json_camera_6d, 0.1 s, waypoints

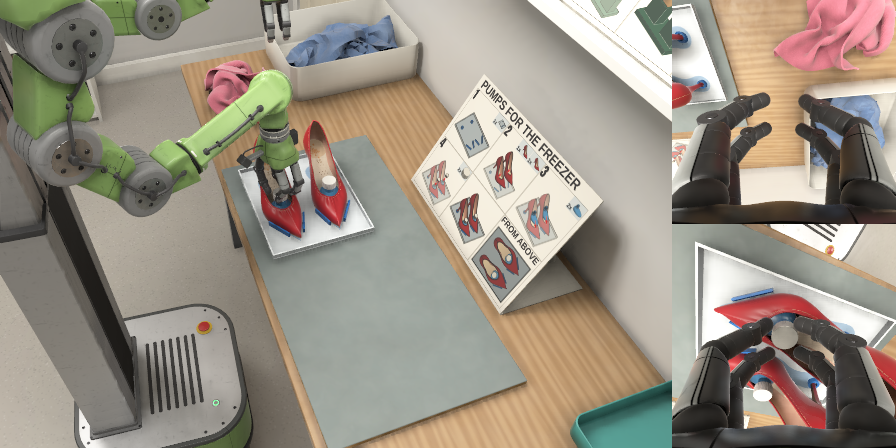R -122 -76 1397, 0 69 72, -66 -54 52, 20, tips 19 -18 147, 18 18 147, -18 18 147, -18 -18 147. L -141 -459 1528, 0 69 72, -23 -70 68, 29, tips 18 22 147, 18 -22 147, -18 -22 147, -18 22 146. Base. Camera 1041, 0 -69 -72
{"right": {"position": [-0.122, -0.076, 1.397], "rotation": [-0.750, 0.478, -0.457, -0.662, -0.540, 0.520], "gripper": 0.020, "thumb": [0.019, -0.018, 0.147], "index": [0.018, 0.018, 0.147], "middle": [-0.018, 0.018, 0.147], "ring": [-0.018, -0.018, 0.147]}, "left": {"position": [-0.141, -0.459, 1.528], "rotation": [-0.974, 0.166, -0.155, -0.227, -0.701, 0.676], "gripper": 0.029, "thumb": [0.018, 0.022, 0.147], "index": [0.018, -0.022, 0.147], "middle": [-0.018, -0.022, 0.147], "ring": [-0.018, 0.022, 0.146]}, "base": [0.000, 0.000, 0.000]}

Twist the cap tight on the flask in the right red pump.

{"right": {"position": [-0.121, -0.076, 1.396], "rotation": [-0.171, 0.712, -0.681, -0.985, -0.118, 0.124], "gripper": 0.020, "thumb": [0.019, -0.018, 0.147], "index": [0.018, 0.018, 0.147], "middle": [-0.018, 0.019, 0.146], "ring": [-0.018, -0.018, 0.147]}, "left": {"position": [-0.141, -0.459, 1.528], "rotation": [-0.974, 0.169, -0.150, -0.226, -0.704, 0.674], "gripper": 0.029, "thumb": [0.018, 0.023, 0.147], "index": [0.018, -0.023, 0.147], "middle": [-0.018, -0.022, 0.147], "ring": [-0.018, 0.022, 0.146]}, "base": [0.000, 0.000, 0.000]}
